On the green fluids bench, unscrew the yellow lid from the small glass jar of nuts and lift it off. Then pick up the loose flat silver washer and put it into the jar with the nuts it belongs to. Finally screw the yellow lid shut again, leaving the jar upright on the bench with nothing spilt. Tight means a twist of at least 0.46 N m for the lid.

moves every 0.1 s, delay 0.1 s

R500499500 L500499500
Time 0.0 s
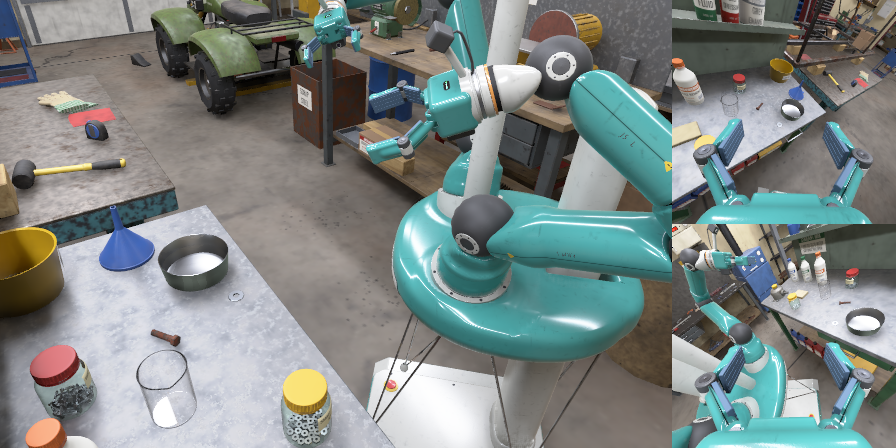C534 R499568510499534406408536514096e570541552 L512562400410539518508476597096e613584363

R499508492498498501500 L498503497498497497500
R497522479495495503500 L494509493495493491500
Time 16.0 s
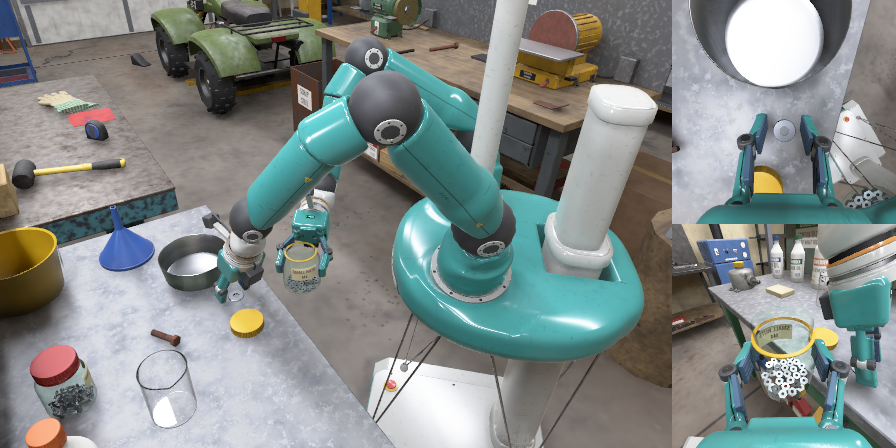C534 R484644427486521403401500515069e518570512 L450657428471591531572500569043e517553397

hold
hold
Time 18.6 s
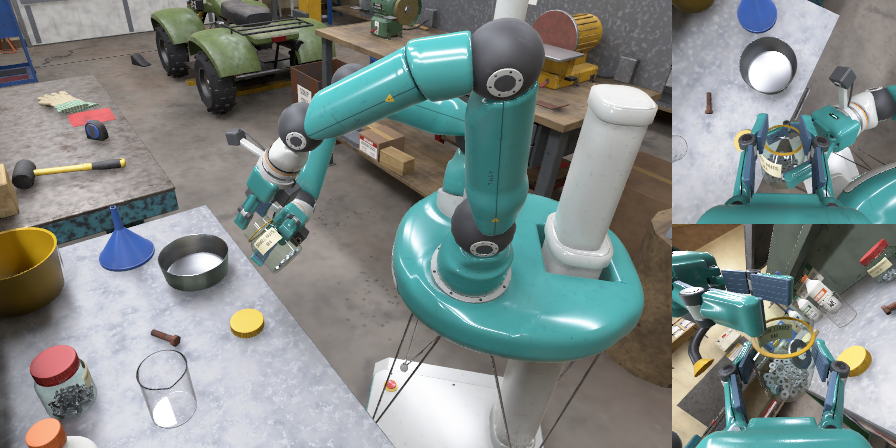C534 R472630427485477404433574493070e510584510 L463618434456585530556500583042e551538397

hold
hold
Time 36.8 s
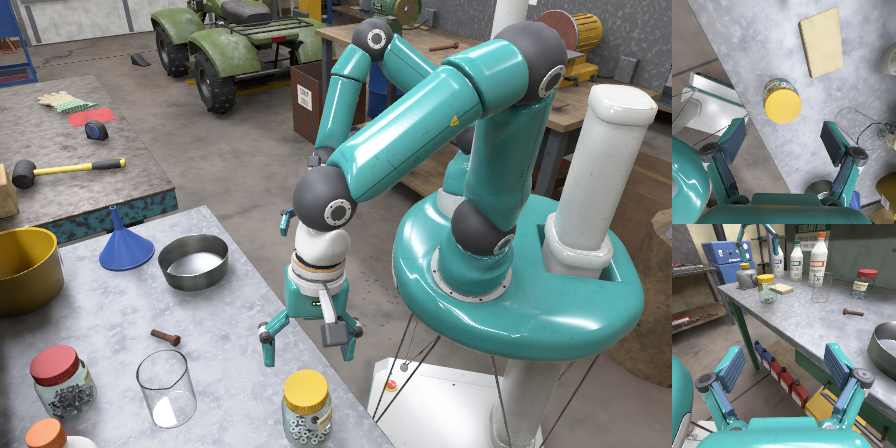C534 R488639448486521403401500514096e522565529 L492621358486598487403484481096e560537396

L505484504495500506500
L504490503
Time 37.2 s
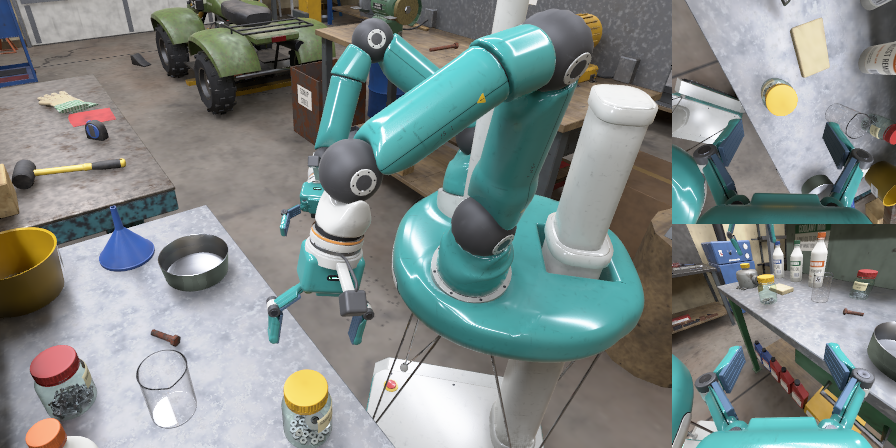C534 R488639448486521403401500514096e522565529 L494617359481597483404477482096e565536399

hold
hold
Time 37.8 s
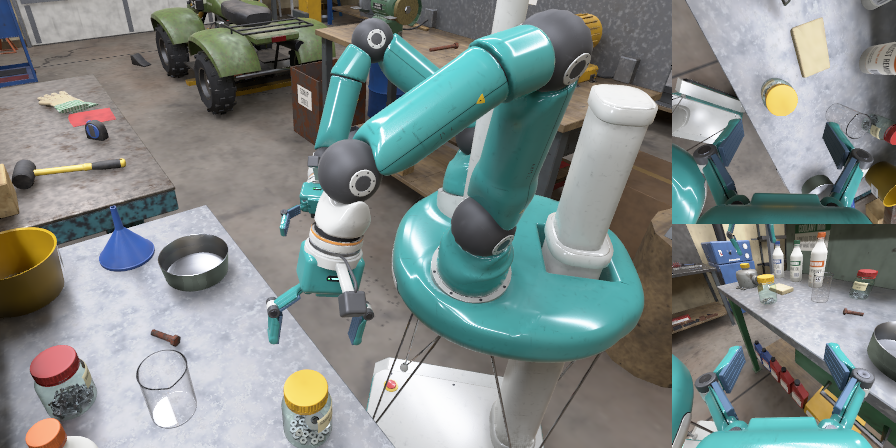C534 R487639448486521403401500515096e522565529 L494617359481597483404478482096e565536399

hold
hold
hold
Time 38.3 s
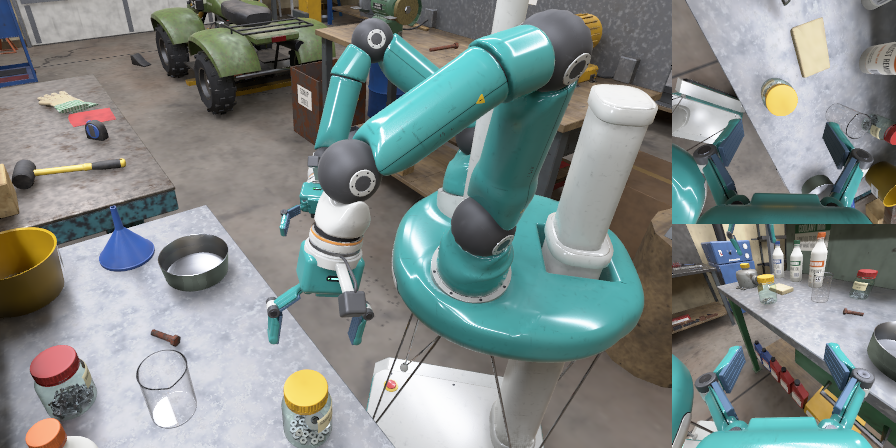C534 R487639448486521403401500515096e522565529 L494617359481597483404478482096e565536399

hold
hold
hold
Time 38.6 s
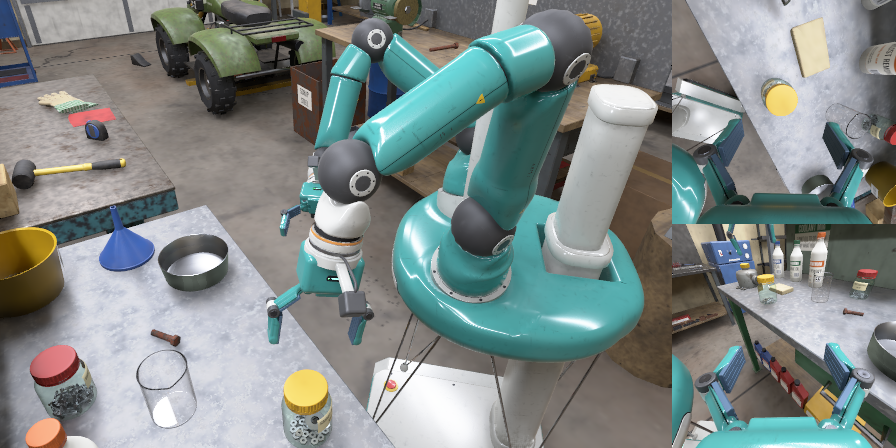C534 R487639448486521403401500515096e522565529 L494617359481597483404478482096e565536399

hold
hold
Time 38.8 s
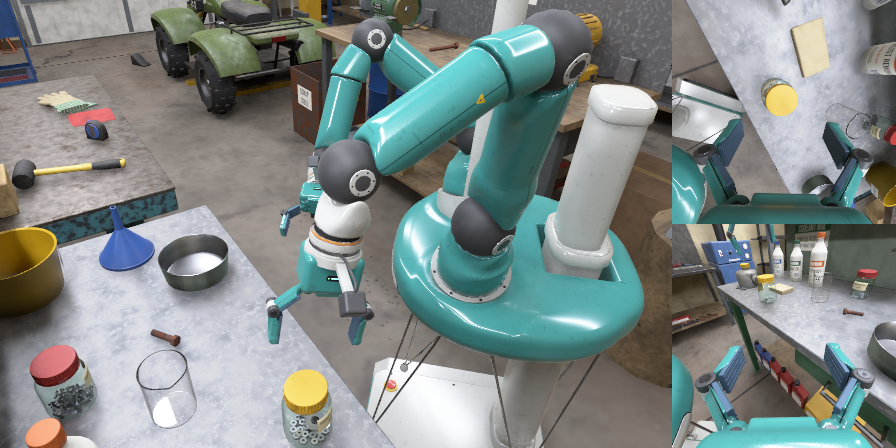C534 R487639448486521403401500515096e522565529 L494617359481597483404478482096e565536399

done
